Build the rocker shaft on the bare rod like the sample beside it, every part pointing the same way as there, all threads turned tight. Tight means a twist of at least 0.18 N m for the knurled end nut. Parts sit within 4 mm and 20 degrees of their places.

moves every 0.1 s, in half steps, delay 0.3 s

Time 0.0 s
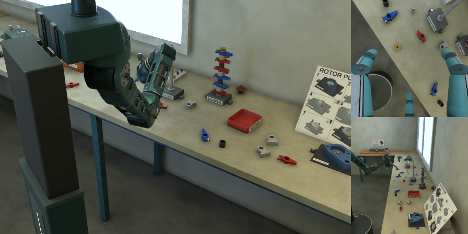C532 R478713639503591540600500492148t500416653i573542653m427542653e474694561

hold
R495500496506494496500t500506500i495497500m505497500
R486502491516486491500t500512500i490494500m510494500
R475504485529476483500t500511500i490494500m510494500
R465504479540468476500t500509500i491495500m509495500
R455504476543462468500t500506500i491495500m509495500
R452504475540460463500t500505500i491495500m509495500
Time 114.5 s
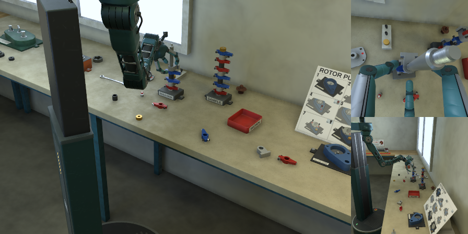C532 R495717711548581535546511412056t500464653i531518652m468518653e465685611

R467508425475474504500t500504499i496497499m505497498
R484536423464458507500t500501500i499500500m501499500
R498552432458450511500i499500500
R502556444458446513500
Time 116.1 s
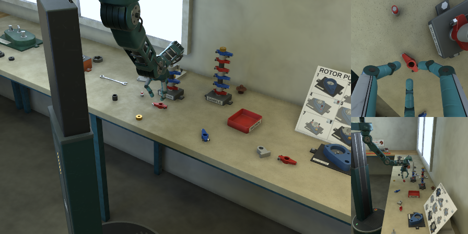C532 R485744684500600501600500498046t500469653i527516652m473516653e478676622

R500514500500496500500
R500526500500490500500
R499532502500490500500
R499532502500494500500t500502500i498499501m502499500
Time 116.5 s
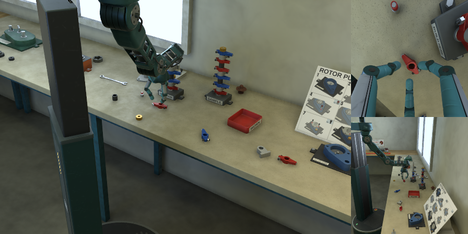C532 R485746683500600501600500499046t500469653i527516652m473516653e478675623

R500530500t500503499i497498499m504498498
R500524500t500507498i493496498m509495497
R500514500t500501500i498499500m502499500
Rt500503499i495497499m504498499
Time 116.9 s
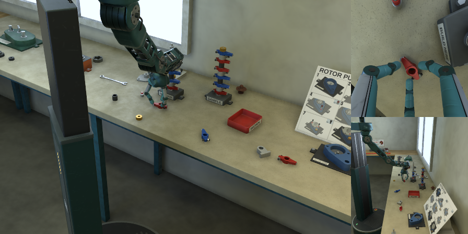C532 R485753683500600500600500504045t500469653i527515652m473516653e480672626

Rt500505498i493496497m507496497
Ri492495497
Rt500506498i490494496m509495496
Ri489494495m509495496
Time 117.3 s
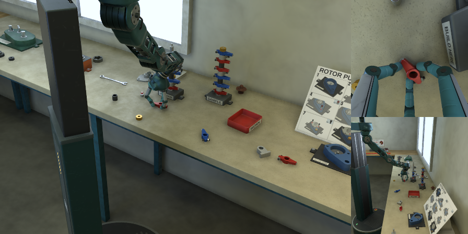C532 R485756683500600500600500505036t500473652i523513652m478513651e480670629

Rm509495496
hold
Ri489494495
hold
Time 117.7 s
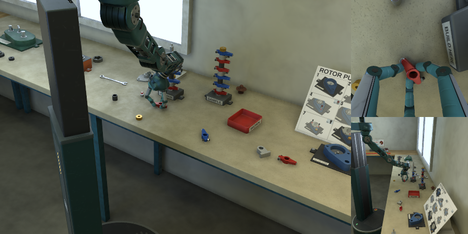C532 R485756683500600500600500505030t500478650i522512651m480512650e480670628

R500496500i488494495m509496497
R500476500i488494495m509496497
R500452500502498501500i488494495m509496497
R501428498507494498500i488494495m510496496
R501418496515490494500i488494495m510496496
R503426497531482490500i488494495m510496496
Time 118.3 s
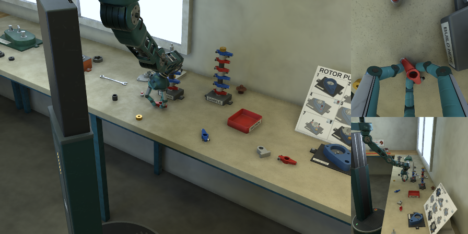C532 R485754684500600500600500505030t500479650i521512651m480512651e480671627

R503440497546472484500i488494495m510497496
R501454496552466478500i488494495m510497496
R503462499554464472500i488495495m510497496
R504464501550462466500i488495495m510497496
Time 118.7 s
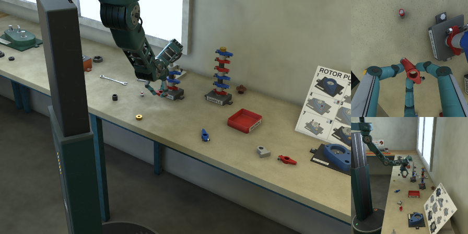C532 R485739684503599513599495512030t500479650i522512651m480511651e476680617

R504462501545460462500i488495495m510497496
R504458501538460458500t500502500i487495495m510497496
R505456504533460452500i487495495m510498496
R505452504526460448500i487495495m511498496
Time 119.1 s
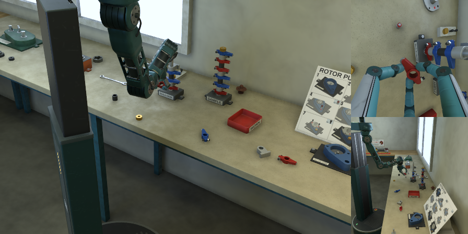C532 R486729684513585551590469531030t500479650i522512651m480511651e470689601

R506448506519460445500t500502499i487495495m511498496
R506444506511462443500i487495495m511498496
R508444509506464439500i487495495m511498496
R509446511504464438500i487495494m511498496
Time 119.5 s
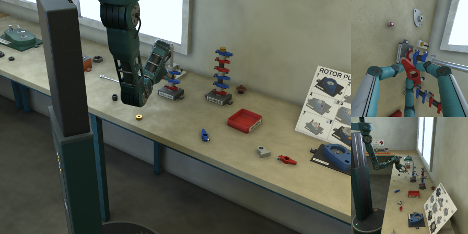C532 R487719685519564574562433542030t500479650i522512651m480511651e465692591

R509450518502466437500i487495494m511498495
R509452522496468437500i487495494m511499495
R511452525490470437500i487495495m511499496
R512452525480470440500t500501499i487495494m511499496
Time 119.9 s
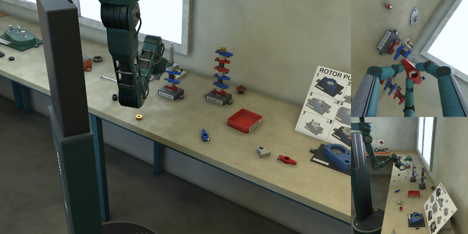C532 R489707688522550584515413548030t500479650i522512651m480511651e463692591

R514452528473468444500i486495494m511499496
R514454528468466447500i486495494m511499496
R512454527465466448500t500501500i487496495m511499497
R511454525464464452500i487496494m511499496
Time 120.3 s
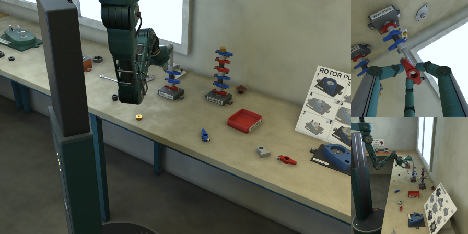C532 R491697692523546586465422551029t500479650i522512651m480511650e462691596

R511454525461462455500i486495494m511499496
R512456525457460460500i486495494m511499496
R512458527452458467500i487496495m511499496
R513464530450458474500i487496495m511499496
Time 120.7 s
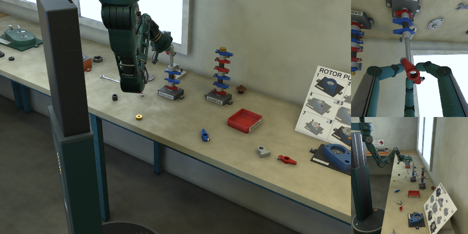C532 R494687698521558578427456553030t500478650i521512651m480511650e463686610

R512470532445460481500i487496495m511499496
R515482537442462491500i486495494m511500496
R515490543441466499500i486495494m511500496
R513498542446472505500i486495494m512500496
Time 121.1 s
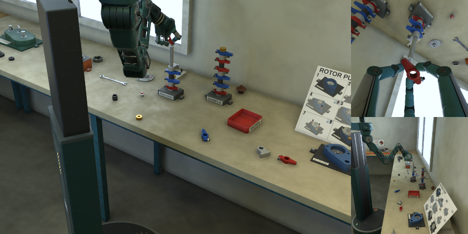C532 R496679704517577561407492536030t500478650i521512651m480511650e464676625

R512502538451478507500i486496494m512500496
R512506534458482507500i486496494m512500496
R509506529466484507500i486496494m512500496
R506504519477488507500i486496494m512500496
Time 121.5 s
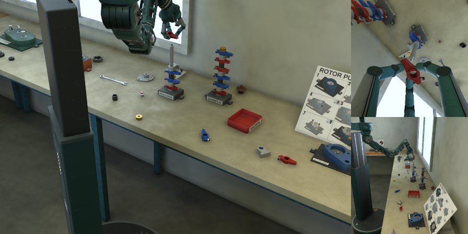C532 R499677711508596527401505512030t500478650i521512651m480511650e469658642

R503502510488494504500i486496494m512500496
Rt501500500i486496494m512500496
Ri486496494m512500496
Ri486496494m512500496
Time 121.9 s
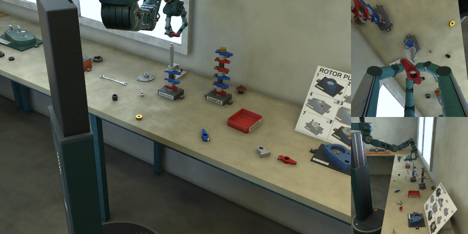C532 R501678717501600502400501499030t500478650i521512651m480511650e472638653

R499506496i486496494m512500496
R501522492i486496494m512500496
R502538488498500499500i486496494m512500496
R502544488i486496494m512500496
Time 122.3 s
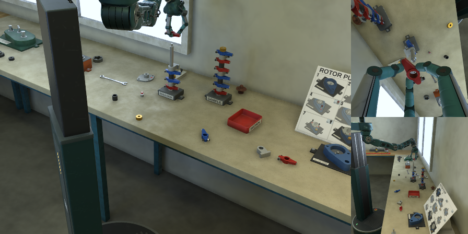C532 R501678717500600500400500498030t500478650i521512651m480511650e472636653

R501544490i486496494m512500496
R499538496i486496494m512500496
R499532497i486496494m512500496
R500532500i486496494m512500496
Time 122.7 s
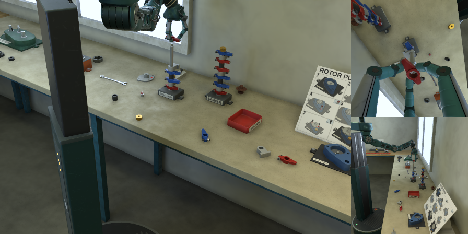C532 R501685715501600499400501498030t500478650i521512651m480511650e472641651

R499536502i486496494m512500496
R501538504i486496494m512500496
R501534504501500498500i491498497m507500498
R501524504506500494500i498499500m501500500
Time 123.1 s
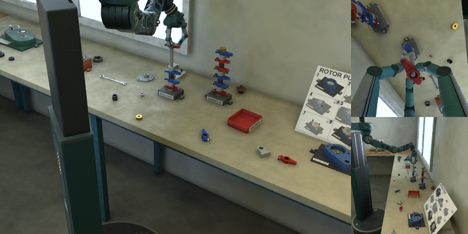C532 R501693714501600499400501498030t500478650i521512651m480511650e472644650

R501514504513500487500t500499500i501500500m499501500
R499504504519500481500t500498500
R495498502523500476500t500499500i498499499
R494494498524500472500t500499500i498499499m499501500
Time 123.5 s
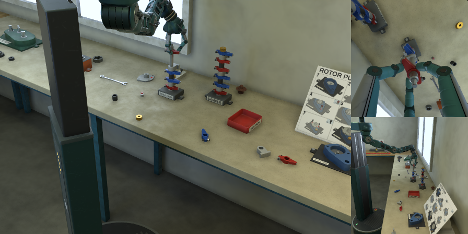C532 R501700715502600500400502498031t500478650i522513651m480511650e471646649

R495494496527500471500t500498500i498499499m498501500
R495494496527500471500
R493496496524502472500i497498498
R493500496524500472500
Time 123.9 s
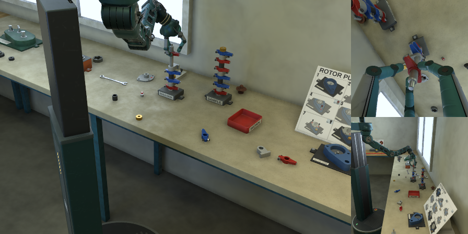C532 R501700715518597515402518500035t500477650i526515652m479512650e466659642

R493512496523500476500
R497536497517500482500i497498499
R497554501510500491500i497498499
R499558502
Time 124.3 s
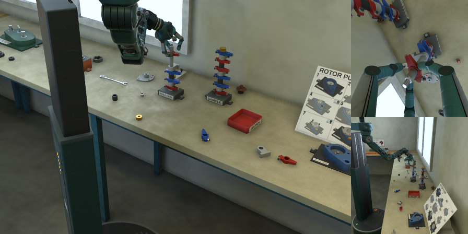C532 R500699715537587532407537505037t500475650i526515651m478513650e460670633

R501550503
R501536503i496498499
R501524503i496498500
hold
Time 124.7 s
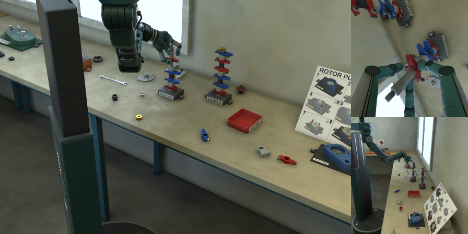C532 R500708714544581539411544508037t500475650i525514651m478513650e459675627

hold
hold
R501500498t500499500i498499499m498501500
R500498494t500491501i505503501m492505501
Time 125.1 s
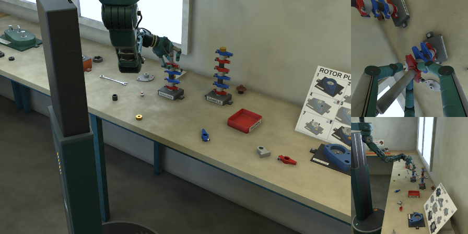C532 R500713714544581539411545508036t500475650i524514651m478513650e459675627

R500498494t500490502i507504502m491505502
Rt500491502i508505502
Rt500495501m496502501
hold
